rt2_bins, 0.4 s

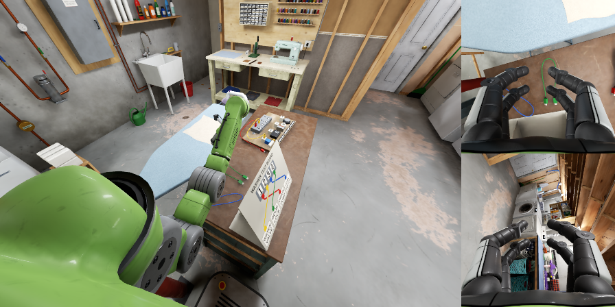R 579 -537 564, 90 -42 -11, 0 -24 97, 30, tips 18 -23 147, 18 23 147, -18 23 147, -18 -23 147. L 592 366 245, 2 37 -93, 96 -27 -8, 29, tips 18 23 147, 18 -23 146, -18 -23 146, -18 23 146. Base. Head 29 46. Camera 105 38 781, 61 33 -72, 48 -88 0

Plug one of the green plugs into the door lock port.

0 128 128 128 128 128 128 194 128 128 128 128 128 128 128 128 128 128 128 128 144 76 59 79 137 154 196 128 128 128 128 128 128 128 128 128 128 128 128 128 128 128 128 128
